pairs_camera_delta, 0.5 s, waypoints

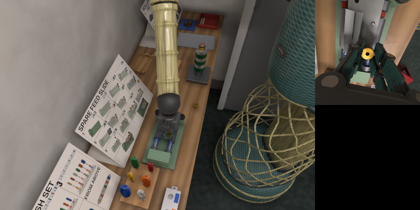R 51 122 1042, 5 58 81, 94 26 -24, 22. Base. Camera 1021, -5 -58 -82

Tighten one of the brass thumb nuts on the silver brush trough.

position x=+0 y=-1 z=+0 rotation rx=+3.2 ry=+35.1 rz=+49.9 grip=-9 | base forward=+0 left=+0 turn_left=+0.0
